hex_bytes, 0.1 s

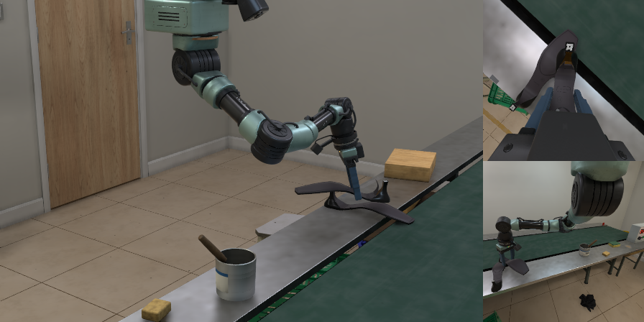R 319 615 1775, 25 97 3, 4 2 -100, 42. Camera 696, 0 29 96, 100 -1 0

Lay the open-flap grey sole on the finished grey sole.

84D7B28167BC7F98E2994
